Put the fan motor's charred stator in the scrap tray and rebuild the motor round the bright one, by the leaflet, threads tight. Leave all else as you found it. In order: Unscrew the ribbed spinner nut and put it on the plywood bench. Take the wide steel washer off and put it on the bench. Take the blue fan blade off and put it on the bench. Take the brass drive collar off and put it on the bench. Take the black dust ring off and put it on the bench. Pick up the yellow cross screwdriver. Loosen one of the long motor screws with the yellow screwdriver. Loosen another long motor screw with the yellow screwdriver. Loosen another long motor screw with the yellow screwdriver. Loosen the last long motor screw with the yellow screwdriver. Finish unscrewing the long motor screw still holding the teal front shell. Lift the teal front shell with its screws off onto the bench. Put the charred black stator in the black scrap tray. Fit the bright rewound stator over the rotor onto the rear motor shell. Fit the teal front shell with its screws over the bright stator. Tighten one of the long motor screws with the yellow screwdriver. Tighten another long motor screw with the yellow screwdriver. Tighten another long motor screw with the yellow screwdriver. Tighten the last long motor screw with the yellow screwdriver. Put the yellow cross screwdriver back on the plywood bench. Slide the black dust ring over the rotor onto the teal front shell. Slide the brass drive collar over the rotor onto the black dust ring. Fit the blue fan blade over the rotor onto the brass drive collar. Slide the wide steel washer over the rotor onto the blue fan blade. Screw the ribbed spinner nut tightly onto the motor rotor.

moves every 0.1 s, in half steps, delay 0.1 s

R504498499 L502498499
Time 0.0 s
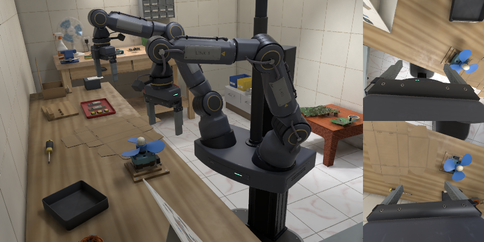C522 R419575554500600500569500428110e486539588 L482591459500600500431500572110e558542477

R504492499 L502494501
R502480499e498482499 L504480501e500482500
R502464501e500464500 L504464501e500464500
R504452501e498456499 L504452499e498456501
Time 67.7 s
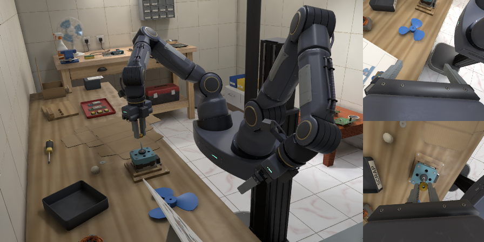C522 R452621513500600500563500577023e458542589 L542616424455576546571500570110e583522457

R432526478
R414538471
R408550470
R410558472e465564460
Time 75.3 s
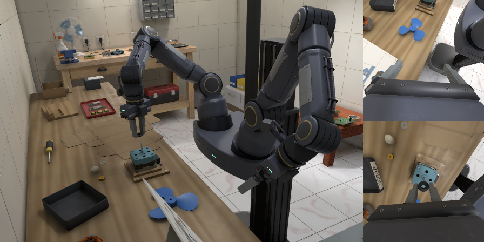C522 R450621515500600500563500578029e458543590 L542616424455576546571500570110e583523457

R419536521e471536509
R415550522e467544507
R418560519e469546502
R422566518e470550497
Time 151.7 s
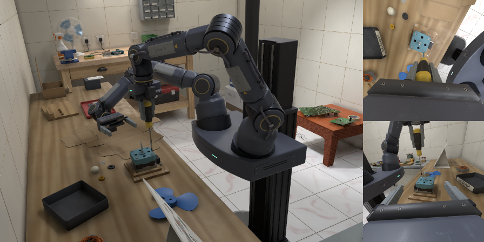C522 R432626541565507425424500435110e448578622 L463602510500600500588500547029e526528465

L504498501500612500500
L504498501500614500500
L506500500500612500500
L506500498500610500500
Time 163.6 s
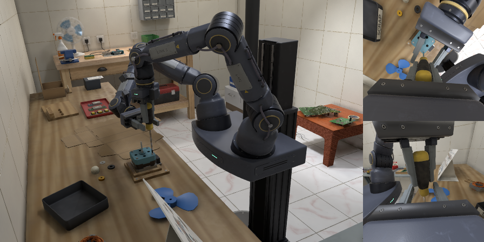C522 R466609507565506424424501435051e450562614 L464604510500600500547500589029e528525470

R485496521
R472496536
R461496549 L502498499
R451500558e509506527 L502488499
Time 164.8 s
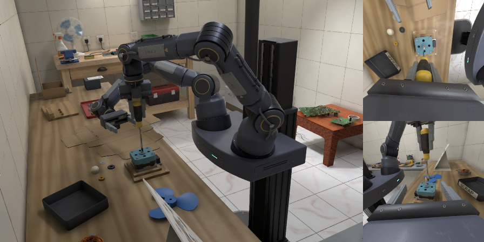C522 R436622537565507425424501435091e449572622 L454600508500600500599500516029e521531467

R480518518501500502500 L473500515500608500500
R492508508 L475498525501610502500
L478498528501608502500
L480498528501608502500
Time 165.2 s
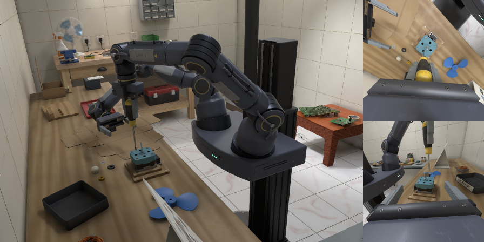C522 R432626541565507425424500434110e447577621 L447600513500600500574500433029e510540467

L482500525501608502500
L488502518500608500500
L495504512500608500500e474532496
L501504504500596500500
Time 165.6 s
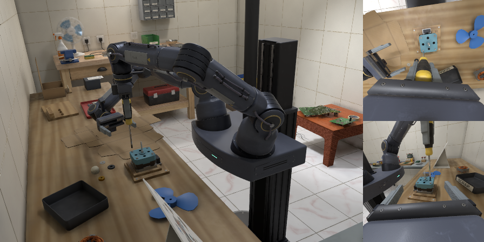C522 R432626541565507425424500434110e447577621 L443601517500600500502500400029e504546468

L502504499502582501500
L504504499500562500500
L504502499500538500500
L502500499500518500500
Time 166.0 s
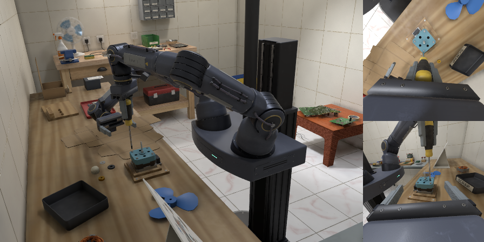C522 R432626541565507425424500434110e447577621 L443602517500600500457500410029e503549466

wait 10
L504498499
hold
L503498497
hold
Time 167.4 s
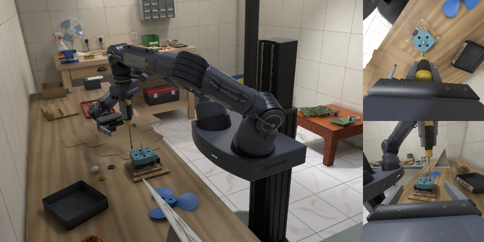C522 R432626541565507425424500434110e447577621 L443602517500600500455500411029e503549466

hold
L504504499
L504510499
L503514497
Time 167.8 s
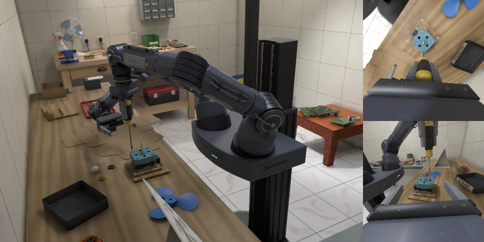C522 R432626541565507425424500434110e447577621 L443603517500600500455500411029e503549466

L503512497500492500500
L504506499500450500500
L504504499500406500500e504490509
L502504499500384500500
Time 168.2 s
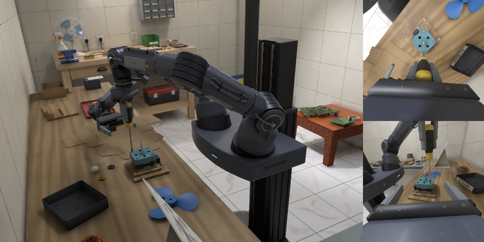C522 R432626541565507425424500434110e447577621 L443605517500600500478500403029e503548466

L502504499499378498500
L502504499499380498500
L502502501500376500500
L504502499500378500500e506482515
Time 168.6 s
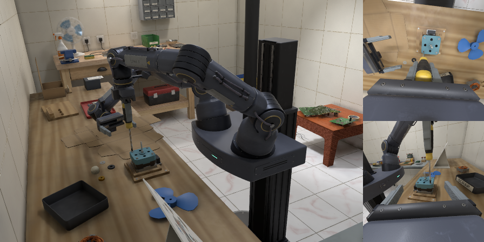C522 R432626541565507425424500434110e447577621 L443605517500600501562501421029e506543469

L502502499500378500500
L502502499499378498500
L502502499499378498500
L502502499500378500500
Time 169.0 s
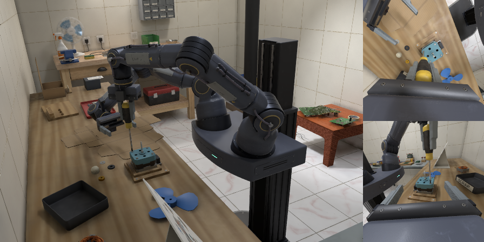C522 R432626541565507425424500434110e447577621 L443605517500600500600500499029e508539473

L504502499500378500500
L502502499500378500500e505488519
L502502499499378498500
L502502499500376500500
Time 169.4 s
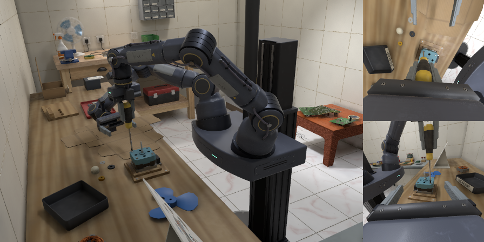C522 R432626541565507425424500434110e447577621 L443605517500600500563500578029e510535478

L504502499500378500500
L504502499500380500500
L504502499500378500500
L504502499500378500500
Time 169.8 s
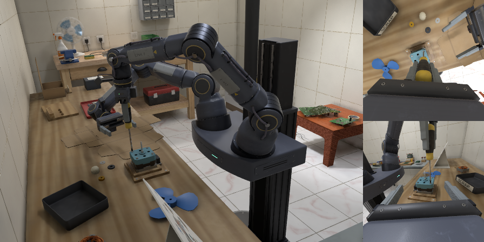C522 R432626541565507425424500434110e447577621 L443605517500600500478500597029e513532483

L504502499500380500500e506492521
L504502499500378500500
L504502499500380500500
L504502499500380500500
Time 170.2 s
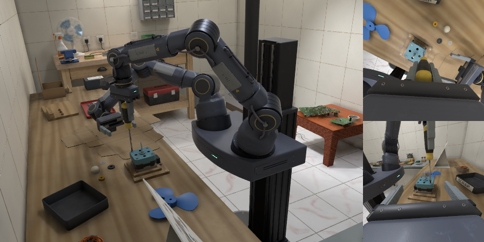C522 R432626541565507425424500434110e447577621 L443605517500600500410500543029e515529488

L504502499500380500500
L504502499500380500500
L504502501498380501500
L504502501498378501500
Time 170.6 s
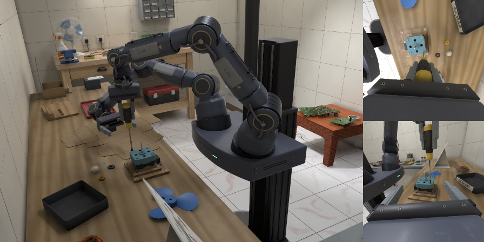C522 R432626541565507425424500434110e447577621 L443605517500600501410500457029e517527495

L504502499500388500500
L502502499500428500500e500500515
L502502499498474501500
hold
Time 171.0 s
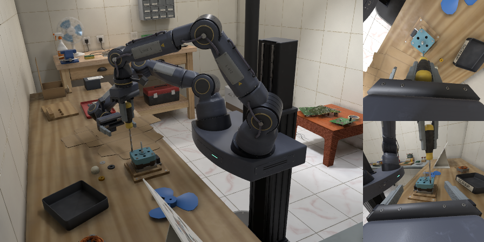C522 R432626541565507425424500434110e447577621 L443605517500600500454500411029e517527499

hold
L504490499500500500500
L504480499500508500500
L504482499500550500500
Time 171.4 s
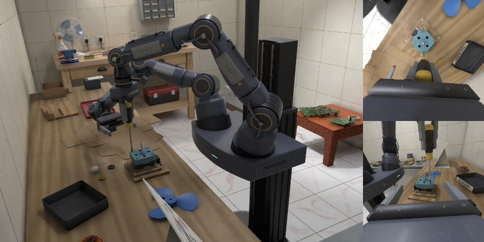C522 R432626541565507425424500435110e447577621 L443604517500600500454500411029e518526499

L503492497500596500500
L501498498500614500500
L501498498501618502500
L502498499501620502500
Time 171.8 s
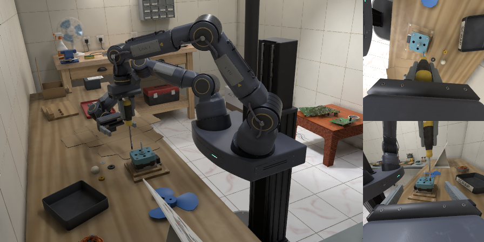C522 R432626541565507425424500435110e447577621 L443602517500600500408500460029e517527493

L502498499500622500500
L502500499500620500500
L502500499500620500500e486516469
L504498499500622500500
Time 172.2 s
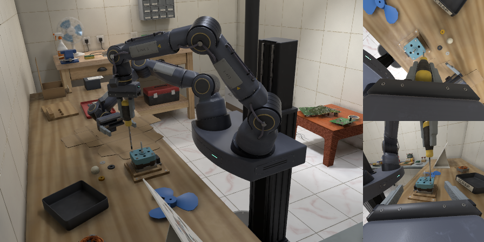C522 R432626541565507425424500435110e447577621 L443603517500600500411500546029e515529487

L501498498500622500500
L502498499500620500500
L502500499500620500500
L502500501500620500500
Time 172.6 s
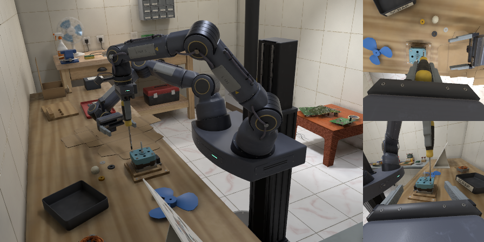C522 R432626541565507425424500435110e447577621 L443602517500600500481500598029e513532482

L502500499500622500500
L502498499500620500500
L502498501500620500500e485520475
L504498501500620500500
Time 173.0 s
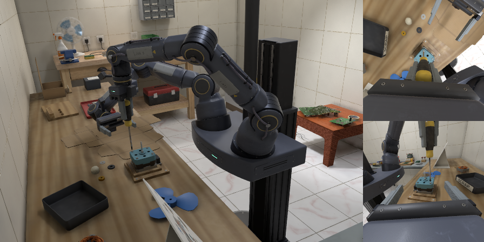C522 R432626541565507425424500435110e447577621 L443603517500600500565500576029e510536477

L504500499500620500500
L504498499501622502500
L504498501501620502500
L504500499500620500500
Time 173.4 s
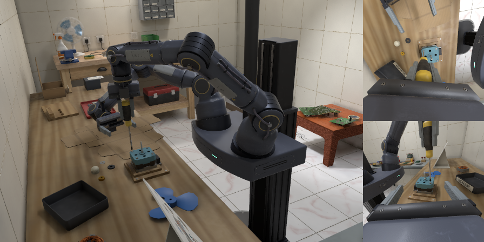C522 R432626541565507425424500435110e447577621 L443603517500600500600500497029e508539473

L504500499500622500500e483528482
L504498499500618500500
L504498499500620500500
L504498499501622502500
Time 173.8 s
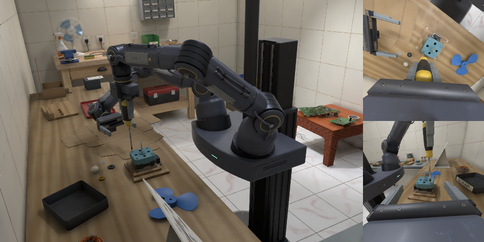C522 R432626541565507425424500435110e448577621 L443603517500600500560500420029e505544469

L504500499500622500500
L504500499500622500500e484528486
L504500499500614500500
L503508497502568499500
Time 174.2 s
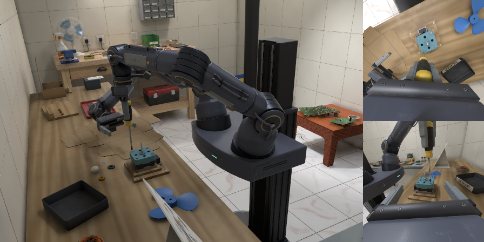C522 R432626541565507425424500435110e448577621 L443603517500600500474500403029e503549466

L504512499500516500500
L502510499500456500500
L502502499500406500500
L502502499500384500500
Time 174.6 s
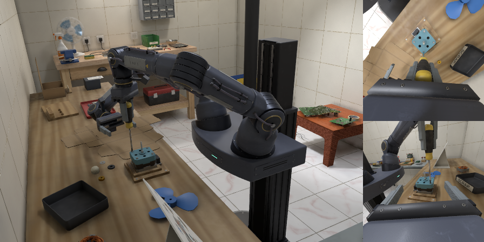C522 R432626541565507425424500434110e448577621 L443605517500600500478500402029e503548466

L502502499500380500500e507484513
L502502499500378500500
L502502499500378500500
L502502499500380500500
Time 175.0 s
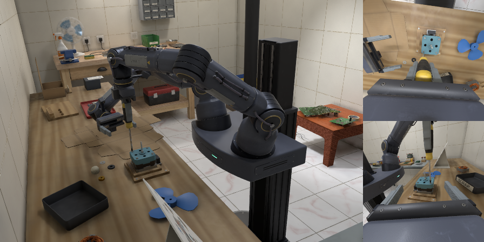C522 R432626541565507425424500434110e447577621 L443605517500600501563501422029e506543469

L502502499500380500500
L502502499499376498500e505484517
L501502498499378498500
L501502498499378498500
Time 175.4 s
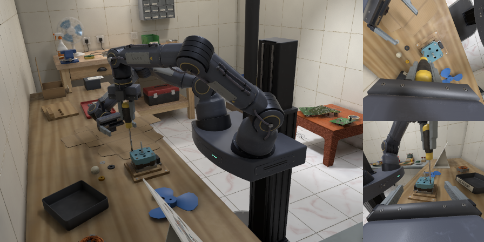C522 R432626541565507425424500434110e447577621 L443605517500600501600500500029e508539473

L503502497498378501500
L504502499498378501500
L503502497499380498500
L503502497499378498500e506492521
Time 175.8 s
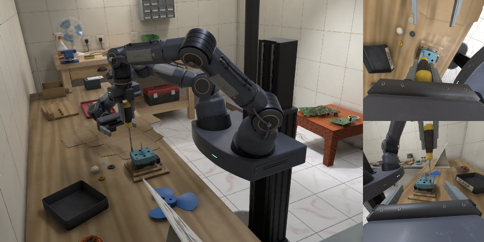C522 R432626541565507425424500434110e447577621 L443605517500600501562500578029e511535478

L504502499499380498500
L504502499499378498500
L504502499500380500500
L506502498500378500500
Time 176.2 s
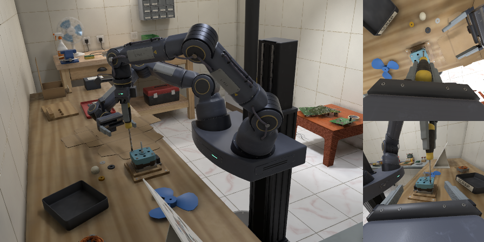C522 R432626541565507425424500434110e447577621 L443605517500600501477499597029e513532483

L504502499499380498500
L504502499499378498500
L504502501499378498500
L506502500500380500500e506492523
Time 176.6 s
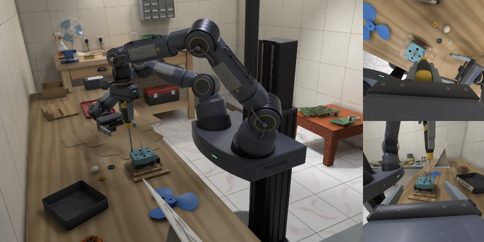C522 R432626541565507425424500434110e447577621 L443605517500600500410500544029e515529489

L506502500500376500500
L504502501500380500500
L504502501500380500500
L502502501500378500500
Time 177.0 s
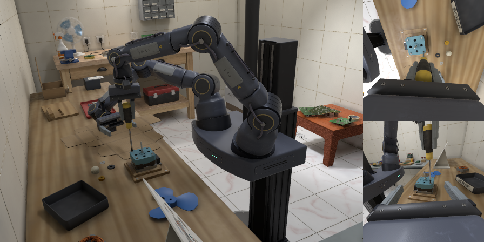C522 R432626541565507425424500434110e447577621 L443605517500600500410500457029e517527495

L502502501500388500500
L502502499500426500500
hold
L502502499500494500500
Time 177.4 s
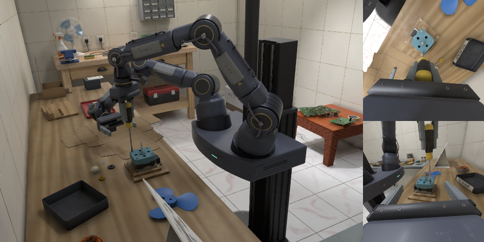C522 R432626541565507425424500434110e447577621 L443605517500600500454500411029e518527499

hold
hold
L504490499
L504480499500510500500
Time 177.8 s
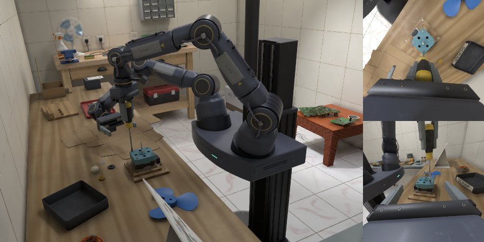C522 R432626541565507425424500434110e447577621 L443605517500600500455500411029e518527500

L504482499500550500500
L504492499501594502500
L501498498501616502500e490506463
L501498498500620500500
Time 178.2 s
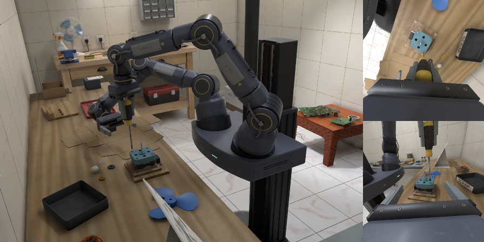C522 R432626541565507425424500435110e447577621 L443602517500600500419500441029e517527495

L501498498500620500500
L502498499500620500500
L502498499500620500500
L501500498500622500500
